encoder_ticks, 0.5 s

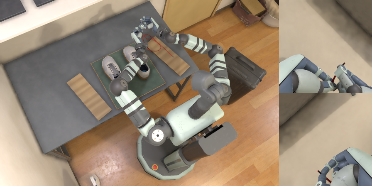R joints 75 41 115 99 11 32 -11, 666 -61 1094, 48 88 0, 88 -48 0, 0, tips 15 32 91, 16 43 92, 5 37 53, -9 36 47. L joints 110 13 52 91 -17 53 29, 658 -71 1062, 51 -85 13, -86 -52 0, 0, tips 13 -34 106, 14 -43 105, 5 -37 56, -8 -35 50. Torso joints 640. Base. Camera -35 455 2260, 26 -23 -94, -52 -85 6
2896,2512,3360,3174,2172,2411,1924,0,15,32,91,16,43,92,5,37,53,-9,36,47,3303,2195,2635,3078,1856,2656,2383,0,13,-34,106,14,-43,105,5,-37,56,-8,-35,50,640,0,0,2048

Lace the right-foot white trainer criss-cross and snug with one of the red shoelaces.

2881,2533,3382,3195,2184,2408,1925,0,15,31,89,15,47,91,5,37,56,-9,34,52,3304,2195,2635,3079,1856,2657,2383,0,14,-43,103,15,-36,104,5,-37,56,-8,-35,50,639,0,0,2048
